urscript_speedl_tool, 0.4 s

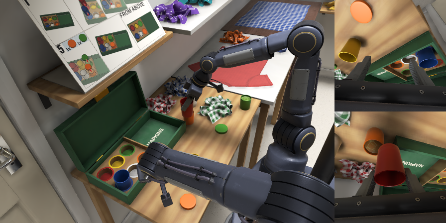R 24 663 851, -46 89 8, -17 0 -99, 55. L -80 658 483, -8 88 46, -98 1 -19, 78. Base. Camera 802, -5 64 77, 100 8 0

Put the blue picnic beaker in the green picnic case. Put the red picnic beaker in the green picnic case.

speedl(in_tool([-0.095, 0.162, 0.050, -0.12, -0.01, -0.22]), a=5) # right
rq_move(133) # right
speedl(in_tool([0.000, 0.000, 0.000, 0.00, 0.00, 0.00]), a=5) # left
rq_move(73) # left
set_base([0.000, 0.000, 0.000])
